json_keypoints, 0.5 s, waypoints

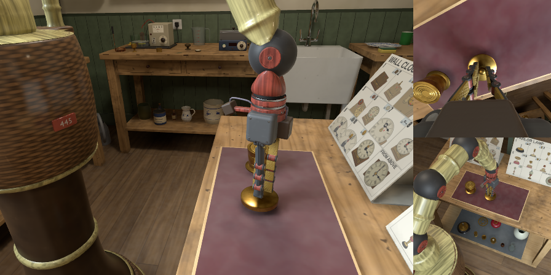R 651 124 862, -1 0 -100, 1 -100 0, 17. Camera 797 -368 1223, -44 78 -44, 87 48 -2
{"arm": {"points": [651.5, 123.8, 982.4, 650.7, 141.8, 862.4, 651.1, 105.2, 862.4]}}

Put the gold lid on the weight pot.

{"arm": {"points": [626.8, 195.3, 1048.2, 625.9, 209.6, 928.1, 626.2, 180.3, 928.2]}}
